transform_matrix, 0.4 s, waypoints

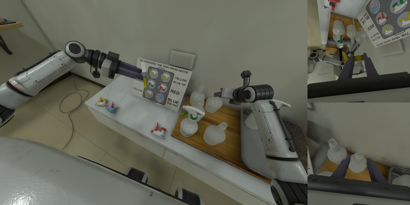R 699 -221 562, 70 7 -71, 9 -100 0, 58. L 521 206 726, 38 -82 -43, 91 42 1, 32. Base. Camera 145 25 996, 63 21 -74, 32 -95 0
right matrix: 0.705 0.092 0.704 0.699 0.062 -0.996 0.068 -0.221 0.707 -0.005 -0.707 0.562; gripper: 0.058
left matrix: -0.174 0.909 0.378 0.521 0.391 0.416 -0.821 0.206 -0.904 0.005 -0.428 0.726; gripper: 0.032
base: 0.000 0.000 0.000

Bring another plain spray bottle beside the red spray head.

right matrix: 0.703 0.091 0.706 0.725 0.061 -0.996 0.068 -0.219 0.709 -0.004 -0.705 0.536; gripper: 0.066
left gripper: 0.022
